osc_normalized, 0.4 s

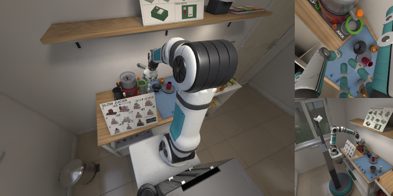R 590 -63 315, 31 2 -95, -6 -100 -4, 22, tips 0 -19 147, 113 -37 129, 11 15 146, -11 15 147, -110 -36 132. Base. Head -20 52. Camera 12 161 856, 58 -21 -79, -34 -94 0

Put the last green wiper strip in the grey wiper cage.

[-0.294, -0.498, -0.149, -0.007, 0.000, 0.017, 0.72, 0.000, 0.000, 0.000, 0.000, 0.000, 0.000, 0.000, 0.000, 0.000, 0.000, 0.000, 0.000, 0.000, 0.000, 0.000, 0.000, 0.000, 0.000, 0.000, 0.000]
